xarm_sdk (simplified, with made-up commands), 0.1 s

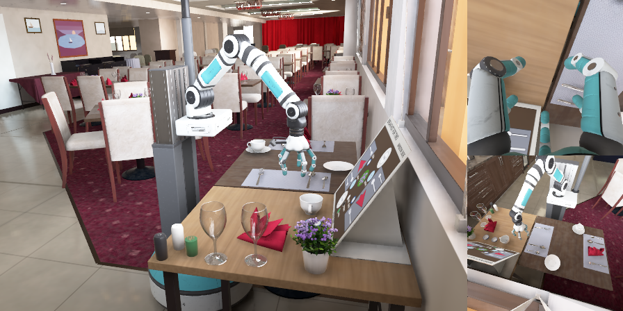R 579 -258 120, 0 1 -100, 64 77 1, 109, tips 0 -63 147, 59 -19 146, 37 50 147, -37 51 146, -59 -19 147. Base. Camera 759 -1759 659, -28 91 -30, 96 28 -4
arm.set_servo_cartesian([579.5, -257.7, 120.3, 179.7, -0.4, 140.2])
arm.set_gripper_position(588)
arm.move_thumb(0.0, -63.0, 146.8)
arm.move_index(59.2, -19.0, 146.5)
arm.move_middle(37.1, 50.5, 146.6)
arm.move_ring(-36.8, 50.5, 146.5)
arm.move_little(-59.4, -19.4, 146.5)
base.move(0.0, 0.0, 0.0)

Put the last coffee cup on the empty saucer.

arm.set_servo_cartesian([604.9, -306.8, 117.0, 180.0, -0.2, 141.4])
arm.set_gripper_position(590)
arm.move_thumb(0.0, -63.2, 146.8)
arm.move_index(59.0, -19.0, 146.5)
arm.move_middle(36.9, 50.2, 146.6)
arm.move_ring(-36.8, 50.8, 146.4)
arm.move_little(-59.3, -18.9, 146.5)
base.move(-0.1, 0.0, 0.0)
